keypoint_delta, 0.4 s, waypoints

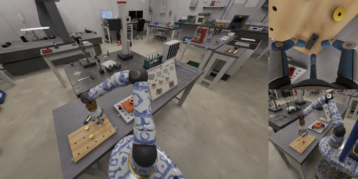R -273 644 348, 0 100 -1, -68 1 73, 46, tips 0 -31 133, 27 16 132, -26 16 132. Base. Camera 686, 0 68 73, 100 0 0

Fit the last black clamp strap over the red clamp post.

R501528500504500497498499504t500499500i500500500m500501500 B500500500
